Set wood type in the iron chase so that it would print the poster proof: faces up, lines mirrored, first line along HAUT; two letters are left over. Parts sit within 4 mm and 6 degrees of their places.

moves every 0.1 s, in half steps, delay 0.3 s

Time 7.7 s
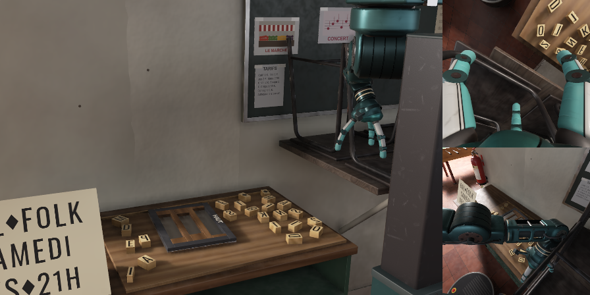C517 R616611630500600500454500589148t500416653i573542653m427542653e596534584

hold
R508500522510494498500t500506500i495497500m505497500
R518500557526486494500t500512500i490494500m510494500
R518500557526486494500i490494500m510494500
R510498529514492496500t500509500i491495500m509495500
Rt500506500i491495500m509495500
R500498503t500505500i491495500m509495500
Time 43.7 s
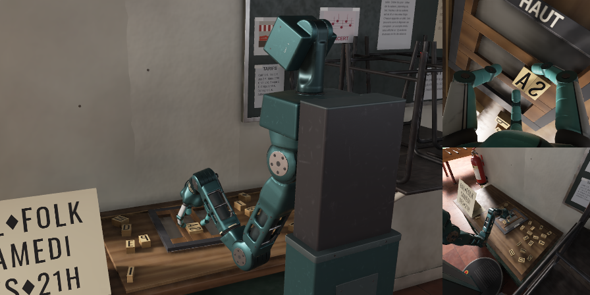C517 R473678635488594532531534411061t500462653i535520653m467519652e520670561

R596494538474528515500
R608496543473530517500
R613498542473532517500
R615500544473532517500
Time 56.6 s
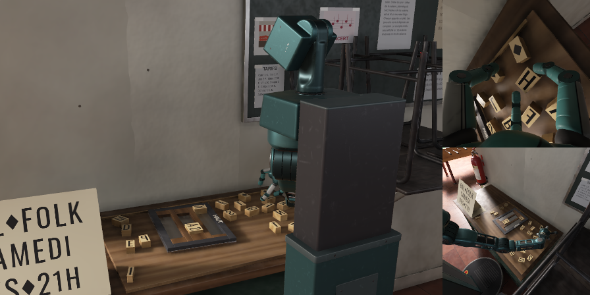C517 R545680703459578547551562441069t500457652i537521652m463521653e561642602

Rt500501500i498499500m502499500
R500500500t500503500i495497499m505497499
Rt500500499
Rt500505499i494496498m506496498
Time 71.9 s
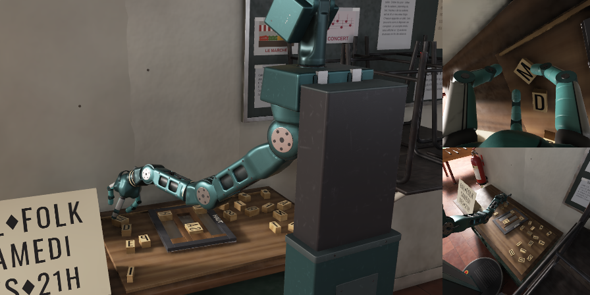C517 R407675646459587528572550452059t500462652i533519652m467519653e493631578

hold
hold
hold
hold
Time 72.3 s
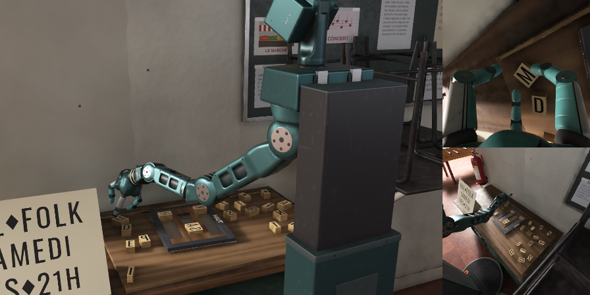C517 R408674648459587528572550452059t500462652i533519652m467519653e493629580

hold
R498512499500500503500
R498526499
R500534500
R499530502500502500500
R500524500
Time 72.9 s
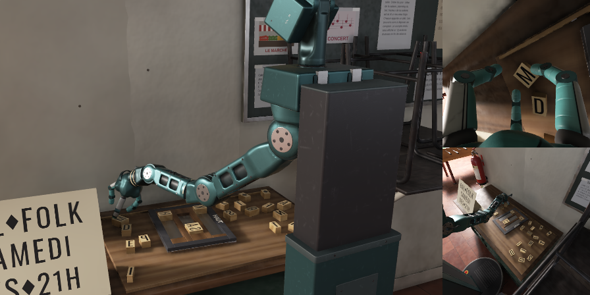C517 R407676648458586528572550452059t500462652i533519652m467519653e493630580

R498516499t500503500i498499500m503499500
R500508500t500508500i493496500m507496500
R500504500t500512500i490494500m510494500
Rt500502500i498499500m502499500
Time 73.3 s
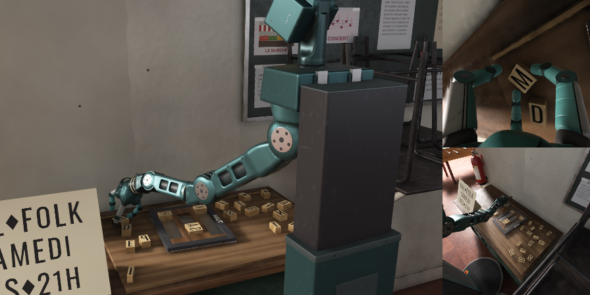C517 R407682648458586528571550451059t500462652i533519652m467519653e492628580

Rt500503499i496498499m505497499
Rm504498498
Rt500505499i494497498m506496498
Ri494497499
R500498500
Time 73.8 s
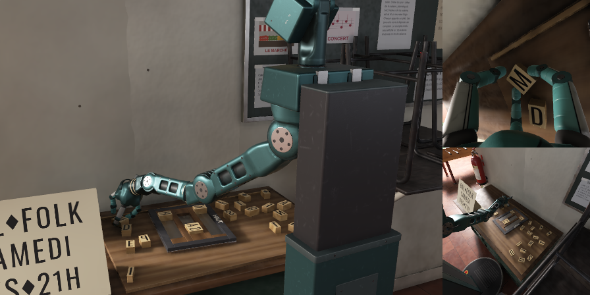C517 R407683648458586528571550451046t500470652i528516652m473516653e492628580

R500484500
R501468498
R502454494500498500500
R505452488497494500500
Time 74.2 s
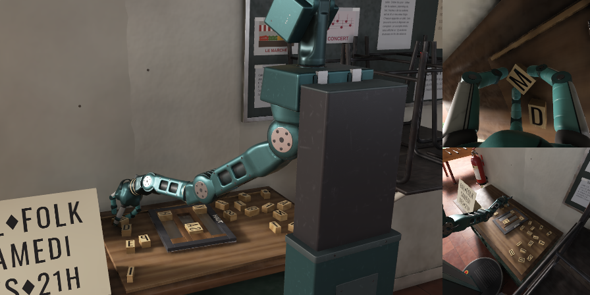C517 R407683648458586528571550451041t500474651i527515652m474515652e492628580

R513468472496484499500
R524490450496474499500
R537502427496464502500
R547502412497458503500
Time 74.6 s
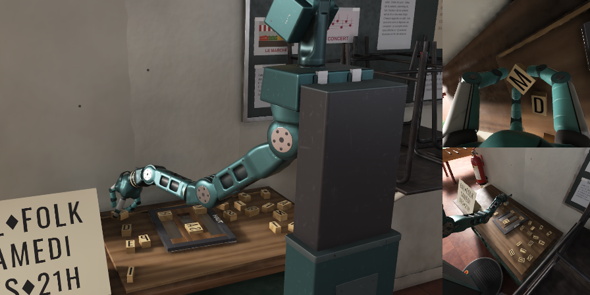C517 R408675647457586527572550453041t500475651i527515653m474515652e494631579

R551500404500458503500
R552500403499462502500
R555502403500466500500
R557502404500466500500
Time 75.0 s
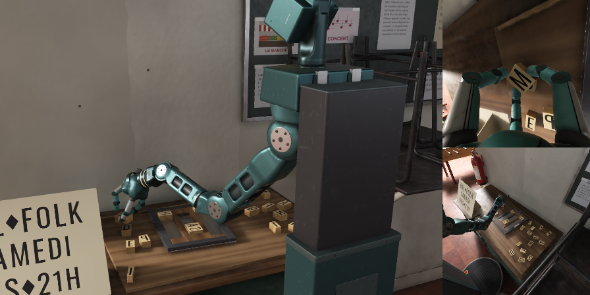C517 R415673632452587514582550471041t500475651i527515653m474515652e504642573

R557502404500466500500
R557502407500466500500
R555506413500470500500
R547510422501474498500
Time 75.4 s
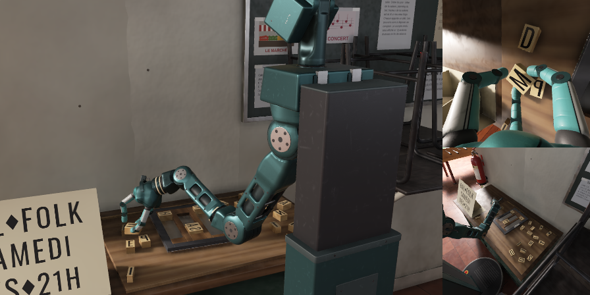C517 R427673611449586502586551494041t500475651i527515653m474515652e515653563

R535522443501482498500
R521532463500488500500
R510534482
R504528495
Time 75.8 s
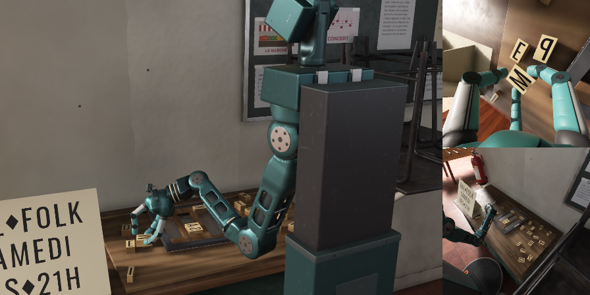C517 R439674592450586492585551513041t500475651i527515653m474515652e525658554

R500520500
R500514500
R500510500
R500508500
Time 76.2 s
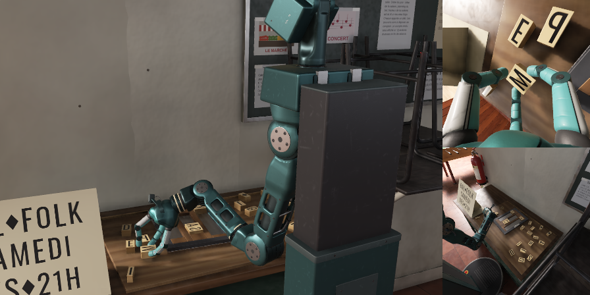C517 R442681587450586490584551518041t500475651i527515653m474515652e529660550

R500504500t500497501i498499499m502499500
R500502500t500491501i503502500m497502500
Rt500488501i506504500m494504500
Ri506504500m493504500
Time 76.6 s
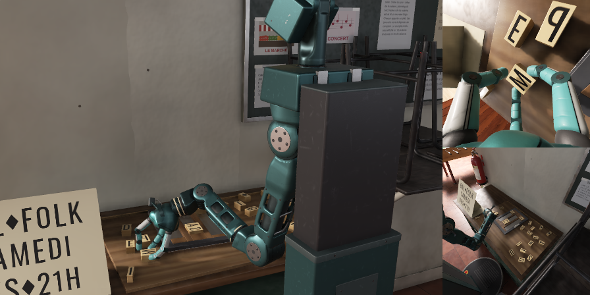C517 R442683587450586490584551518041t500475651i527515653m474515652e529660549

Rt500494500
Rt500498500m498501500
hold
hold
